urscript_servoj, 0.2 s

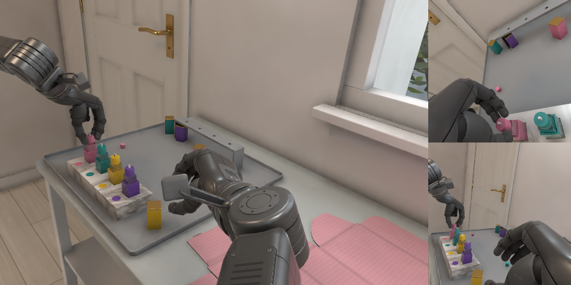R joints 57 78 -54 114 147 -38 -40, 431 -184 158, -9 71 -70, 66 57 50, 36, tips 15 21 124, 21 72 125, 4 72 125, -12 73 122, -28 75 109. L joints 96 51 -87 130 53 -98 98, 457 194 99, 0 -1 -100, -93 -37 0, 18, tips 15 -30 125, 24 -63 125, 7 -63 125, -10 -40 66, -21 -39 59. Torso joints 184. Base. Camera 149 -551 472, 62 65 -44, 74 -68 5
servoj([0.9970, 1.3582, -0.9369, 1.9961, 2.5726, -0.6692, -0.7022]) # right
rq_move(158) # right
set_thumb([0.015, 0.021, 0.124]) # right
set_index([0.021, 0.072, 0.125]) # right
set_middle([0.004, 0.072, 0.125]) # right
set_ring([-0.012, 0.073, 0.122]) # right
set_little([-0.028, 0.075, 0.109]) # right
servoj([1.6824, 0.8887, -1.5147, 2.2764, 0.9175, -1.7087, 1.7171]) # left
rq_move(208) # left
set_thumb([0.015, -0.030, 0.125]) # left
set_index([0.024, -0.063, 0.125]) # left
set_middle([0.007, -0.063, 0.125]) # left
set_ring([-0.010, -0.040, 0.066]) # left
set_little([-0.021, -0.039, 0.059]) # left
set_torso([0.184])
set_base([0.000, 0.000, 0.0000])

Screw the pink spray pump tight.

servoj([0.9940, 1.3576, -0.9377, 1.9956, 2.5740, -0.6679, -0.7059]) # right
set_thumb([0.015, 0.021, 0.125]) # right
set_index([0.021, 0.072, 0.126]) # right
set_little([-0.027, 0.075, 0.109]) # right
servoj([1.6989, 0.7844, -1.5374, 2.2134, 0.9738, -1.8870, 1.9809]) # left
rq_move(222) # left
set_thumb([0.015, -0.034, 0.124]) # left
set_index([0.024, -0.061, 0.125]) # left
set_middle([0.006, -0.060, 0.125]) # left
set_ring([-0.010, -0.040, 0.065]) # left
set_torso([0.185])
set_base([0.000, 0.000, -0.0001])
